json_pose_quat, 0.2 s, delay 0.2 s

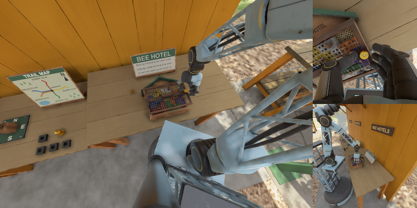R 433 161 149, 1 -5 -100, 11 -99 5, 40, tips 0 -34 176, 30 29 178, 0 30 179, -30 28 178. Base. Camera -3 224 760, 39 14 -91, 34 -94 0
{"arm": {"position": [0.433, 0.161, 0.149], "rotation": [0.026, 0.998, 0.054, 0.002], "gripper": 0.040, "thumb": [0.000, -0.034, 0.176], "index": [0.030, 0.029, 0.178], "middle": [0.000, 0.030, 0.179], "ring": [-0.030, 0.028, 0.178]}, "base": [0.000, 0.000, 0.000]}

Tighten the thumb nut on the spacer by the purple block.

{"arm": {"position": [0.434, 0.161, 0.151], "rotation": [0.025, 0.926, 0.377, 0.010], "thumb": [0.000, -0.033, 0.175], "index": [0.030, 0.030, 0.178], "middle": [0.000, 0.031, 0.178], "ring": [-0.030, 0.030, 0.178]}}
